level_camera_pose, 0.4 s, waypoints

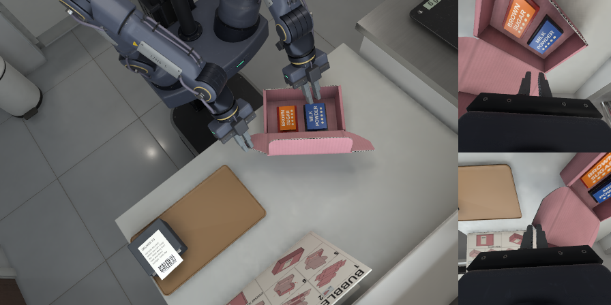R -76 868 357, 29 89 -34, 76 0 65, 7. L 111 878 495, 23 89 -38, 86 0 52, 15. Base. Camera 1051, -13 92 36, 99 14 0
R481717339529589466576500565007 L528719374523589462586500552015 B500500500

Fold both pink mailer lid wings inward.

R472704333535590475554502584044 L540725375511589457597500525030
